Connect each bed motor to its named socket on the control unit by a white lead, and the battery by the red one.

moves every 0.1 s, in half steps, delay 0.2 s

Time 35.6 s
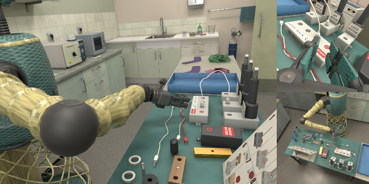C522 R539600466587541529531500405029e456550339

R460486454487478529504
R462486452485478529500e449436463
R462488452485478529504e451442467
R463488450483478529500e454446472
R463488448483478529504e460450480
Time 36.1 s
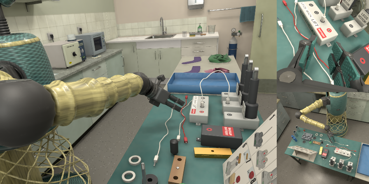C522 R528597453566564538551499414041e441533326

R465492448481478526500e465458485
R467492449479478526504e471472485
R468494451479478526500
R468494451480476524504
R470494451478476522500
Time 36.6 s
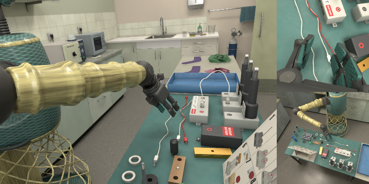C522 R518594439541584536567500426050e431522320

R470496451476478522500
R474500451476478522500
R474502453474478520500
R478502456474478518500
R480504460472478517500
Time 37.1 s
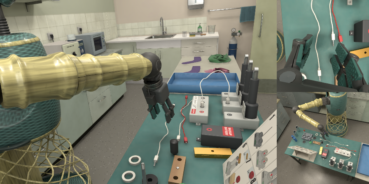C522 R511594425517596524581500442054e427519318

R480508460472478517500
R483508462472478515500
R485510464471478513500
R485514468471478511500
R487522469473482510500
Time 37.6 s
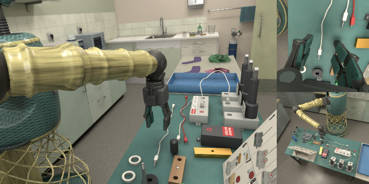C522 R505596414501600502591500459054e430514321

R487528471477484508500
R490534479487490505500
R495532489
R498520496498500500500e504512498
hold
